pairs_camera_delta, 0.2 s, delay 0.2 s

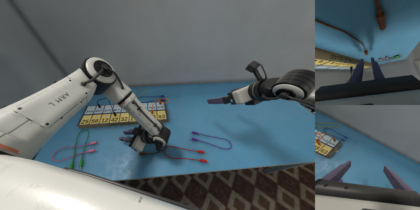R 322 -43 522, -8 2 100, 93 -36 8, 128. L -184 168 573, -78 18 60, -33 70 -63, 28. Base. Head 14 48. Camera 587, 0 -67 -74

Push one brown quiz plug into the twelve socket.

L: position x=-1 y=+6 z=+8 rotation rx=+0.2 ry=+0.2 rz=-0.9 | base forward=+0 left=+0 turn_left=+0.0
